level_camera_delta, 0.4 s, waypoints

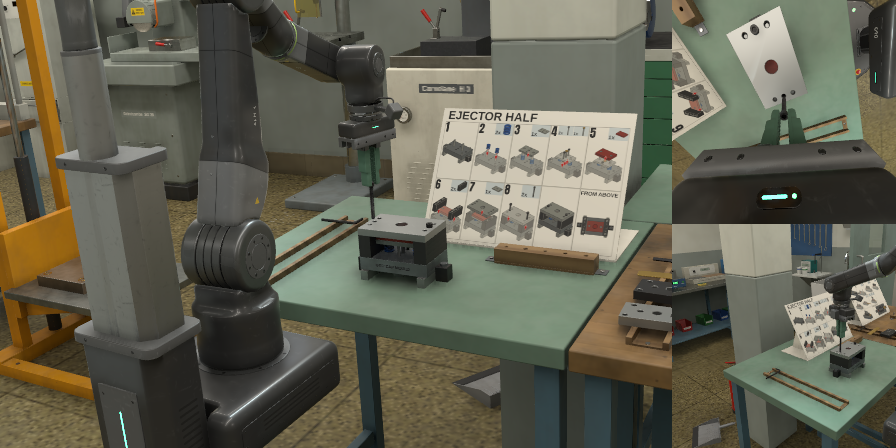R 30 458 1648, 0 100 -1, -75 0 -67, 11. Base. Camera 652, -3 31 95, 100 8 0

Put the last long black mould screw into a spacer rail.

R502504498500500500489 B500500500
